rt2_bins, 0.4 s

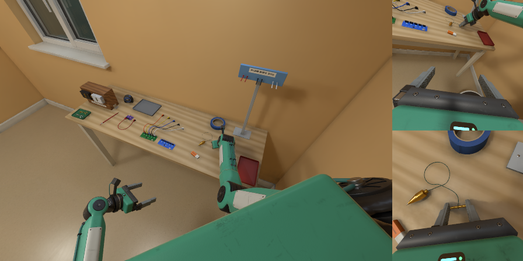R 672 -395 15, 50 -8 -86, -17 -99 0, 39. L 472 87 143, 24 -79 -56, -88 -43 22, 110. Camera 125 -27 904, 61 -24 -75, -36 -93 0

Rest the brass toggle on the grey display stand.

0 127 128 132 127 128 128 188 127 128 128 128 128 128 0
